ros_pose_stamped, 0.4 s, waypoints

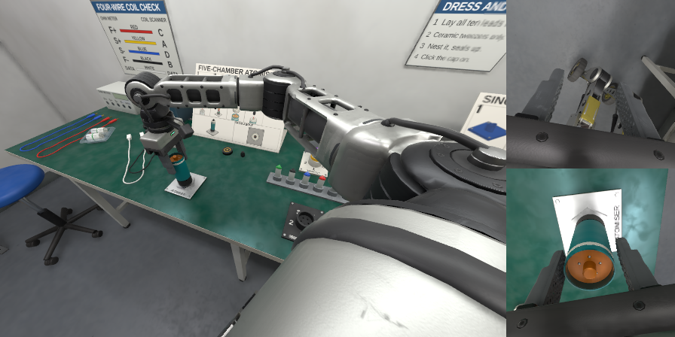R 526 -155 102, 0 0 -100, -53 85 0, 54. L 332 333 211, -1 0 -100, 43 -91 0, 57. Base. Head -44 44. Camera 99 -57 442, 52 -50 -70, -70 -72 0
right_pose: {position: {x: 0.5257, y: -0.1551, z: 0.1022}, orientation: {x: 0.274, y: -0.962, z: 0.002, w: 0.000}}
right_gripper: {position: 0.0543}
left_pose: {position: {x: 0.3317, y: 0.3328, z: 0.2110}, orientation: {x: -0.976, y: -0.218, z: 0.003, w: 0.000}}
left_gripper: {position: 0.0574}
base: {forward: 0.0000, left: 0.0000, turn_left: 0.000}
head: {pan: -0.770, tilt: 0.769}

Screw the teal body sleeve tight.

right_pose: {position: {x: 0.5257, y: -0.1556, z: 0.1024}, orientation: {x: 0.656, y: -0.755, z: 0.002, w: -0.001}}
left_pose: {position: {x: 0.3318, y: 0.3328, z: 0.2111}, orientation: {x: -0.975, y: -0.222, z: 0.001, w: 0.002}}
head: {pan: -0.767, tilt: 0.769}
